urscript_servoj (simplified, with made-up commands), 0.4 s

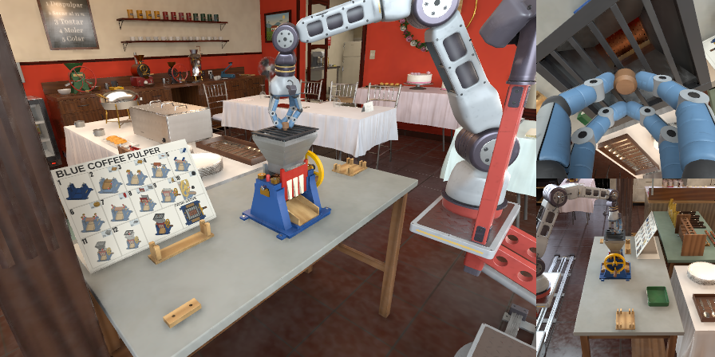R joints -36 23 82 -8 71 -22, 795 324 332, 12 -7 -99, 49 87 0, 17, tips 18 -17 146, 18 17 146, -18 5 146, -18 -4 147. Torso joints 369. Base. Camera 108 1061 550, 67 -64 -38, -70 -71 -3
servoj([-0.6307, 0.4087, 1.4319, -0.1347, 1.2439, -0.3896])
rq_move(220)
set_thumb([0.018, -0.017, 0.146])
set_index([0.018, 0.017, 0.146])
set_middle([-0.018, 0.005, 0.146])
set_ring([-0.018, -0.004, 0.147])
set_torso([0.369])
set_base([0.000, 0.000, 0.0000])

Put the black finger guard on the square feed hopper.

servoj([-0.6302, 0.4130, 1.4488, -0.1348, 1.2228, -0.3872])
rq_move(250)
set_thumb([0.018, 0.005, 0.136])
set_index([0.018, -0.014, 0.130])
set_middle([-0.018, -0.026, 0.126])
set_ring([-0.018, 0.028, 0.125])
set_base([0.000, 0.000, 0.0001])
